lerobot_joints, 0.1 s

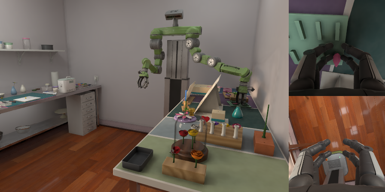R joints 0 -42 53 104 143 114 -115, 421 -197 115, 37 0 -93, -20 -98 -8, 31, tips 18 -24 146, 18 23 147, -18 23 147, -18 -23 147. L joints 62 35 31 16 34 -101 163, 346 684 32, 2 -5 -100, 97 24 0, 19, tips 18 18 146, 18 -17 146, -18 -17 147, -18 18 146. Torso joints 800. Base. Camera 2088 628 437, -88 -42 -22, -43 90 1
{"right_j1.pos": 0.3, "right_j2.pos": -42.2, "right_j3.pos": 52.8, "right_j4.pos": 104.1, "right_j5.pos": 142.8, "right_j6.pos": 113.5, "right_j7.pos": -115.4, "right_grip.pos": 25, "right_thumb_x.pos": 18.4, "right_thumb_y.pos": -23.8, "right_thumb_z.pos": 146.3, "right_index_x.pos": 18.4, "right_index_y.pos": 23.4, "right_index_z.pos": 146.7, "right_middle_x.pos": -18.4, "right_middle_y.pos": 23.4, "right_middle_z.pos": 146.7, "right_ring_x.pos": -18.4, "right_ring_y.pos": -23.4, "right_ring_z.pos": 146.7, "left_j1.pos": 62.4, "left_j2.pos": 35.2, "left_j3.pos": 30.7, "left_j4.pos": 16.0, "left_j5.pos": 33.8, "left_j6.pos": -101.4, "left_j7.pos": 162.8, "left_grip.pos": 15, "left_thumb_x.pos": 18.4, "left_thumb_y.pos": 18.1, "left_thumb_z.pos": 146.4, "left_index_x.pos": 18.4, "left_index_y.pos": -16.7, "left_index_z.pos": 145.7, "left_middle_x.pos": -18.4, "left_middle_y.pos": -17.4, "left_middle_z.pos": 146.6, "left_ring_x.pos": -18.4, "left_ring_y.pos": 18.3, "left_ring_z.pos": 146.2, "t1.pos": 800.1, "forward.pos": 0.0, "left.pos": 0.0, "turn_left.pos": 0.0}

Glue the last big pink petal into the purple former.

{"right_j1.pos": 0.3, "right_j2.pos": -42.2, "right_j3.pos": 52.8, "right_j4.pos": 104.2, "right_j5.pos": 142.8, "right_j6.pos": 113.5, "right_j7.pos": -115.4, "right_grip.pos": 25, "right_thumb_x.pos": 18.4, "right_thumb_y.pos": -23.7, "right_thumb_z.pos": 146.3, "right_index_x.pos": 18.4, "right_index_y.pos": 24.4, "right_index_z.pos": 146.9, "right_middle_x.pos": -18.4, "right_middle_y.pos": 24.4, "right_middle_z.pos": 146.9, "right_ring_x.pos": -18.4, "right_ring_y.pos": -24.4, "right_ring_z.pos": 146.9, "left_j1.pos": 62.3, "left_j2.pos": 31.5, "left_j3.pos": 36.6, "left_j4.pos": 16.8, "left_j5.pos": 34.7, "left_j6.pos": -104.6, "left_j7.pos": 163.6, "left_grip.pos": 15, "left_thumb_x.pos": 18.4, "left_thumb_y.pos": 18.1, "left_thumb_z.pos": 146.4, "left_index_x.pos": 18.4, "left_index_y.pos": -16.8, "left_index_z.pos": 145.7, "left_middle_x.pos": -18.4, "left_middle_y.pos": -16.2, "left_middle_z.pos": 145.9, "left_ring_x.pos": -18.4, "left_ring_y.pos": 16.4, "left_ring_z.pos": 145.7, "t1.pos": 800.1, "forward.pos": 0.2, "left.pos": 0.0, "turn_left.pos": 0.0}
